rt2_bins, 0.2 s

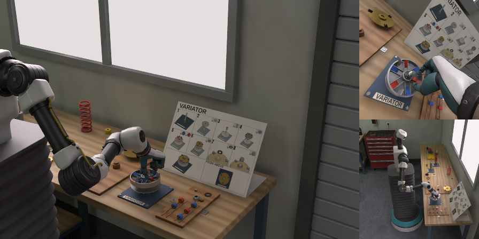R 369 -398 98, 0 0 -100, 98 -17 0, 14, tips 15 27 124, 15 68 126, 6 44 69, -10 41 61, -22 40 55. Base. Camera -1043 -1230 1028, 82 41 -40, 45 -89 0

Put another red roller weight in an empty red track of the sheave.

0 127 119 152 125 129 128 217 128 128 128 128 128 128 128 128 129 128 128 130 128 128 129 128 128 128
